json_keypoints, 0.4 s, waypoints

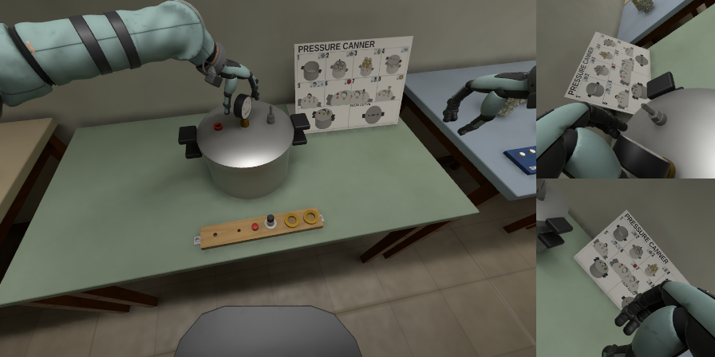R 477 -361 311, 1 0 -100, 98 18 1, 23, tips 12 22 105, 18 57 105, 3 57 105. L 617 63 258, 0 1 -100, -68 73 0, 78, tips 13 6 104, 18 -85 105, 4 -85 105. Base. Head 0 45. Camera 161 -1 577, 58 0 -82, 0 -100 0
{"right": {"points": [476.4, -360.9, 430.9, 456.3, -364.5, 310.7, 498.2, -357.0, 311.0], "thumb": [12.4, 21.8, 104.8], "index": [17.8, 56.9, 105.3], "middle": [3.1, 57.1, 105.0]}, "left": {"points": [616.5, 62.7, 377.9, 583.6, 99.3, 258.0, 650.4, 27.7, 257.8], "thumb": [12.6, 5.6, 104.3], "index": [17.8, -84.9, 105.4], "middle": [3.6, -84.8, 105.2]}, "base": [0.0, 0.0, 0.000], "head": [-0.002, 0.785]}

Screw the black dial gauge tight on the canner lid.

{"right": {"points": [476.4, -360.6, 431.0, 456.2, -364.4, 310.8, 498.2, -356.8, 311.1], "thumb": [12.0, 21.7, 104.4], "index": [17.8, 56.8, 105.4], "middle": [3.1, 56.7, 105.0]}, "left": {"points": [616.8, 62.1, 374.2, 574.8, 88.0, 254.5, 658.7, 38.1, 254.0], "thumb": [12.7, 4.2, 104.3], "index": [17.8, -83.4, 105.4], "middle": [3.6, -83.4, 105.2]}, "base": [0.1, 0.0, 0.000]}
